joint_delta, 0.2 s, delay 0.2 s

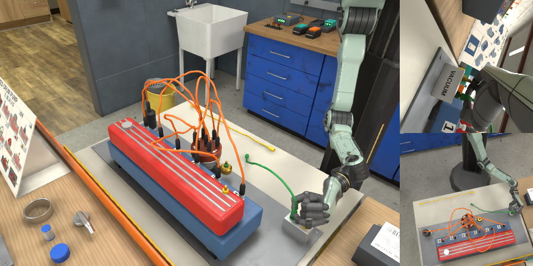R joints -61 21 82 -62 -47 -17, 574 513 892, 92 -28 -26, 31 95 7, 1, tips 20 42 127, 25 69 130, 8 54 76, -14 52 67. Torso joints 569. Base. Camera 982 1008 1618, -20 -78 -59, -97 25 -1

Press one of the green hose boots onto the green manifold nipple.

R530464531583597417499t506527483i506473481m500500500r500501500 T499 B500500500
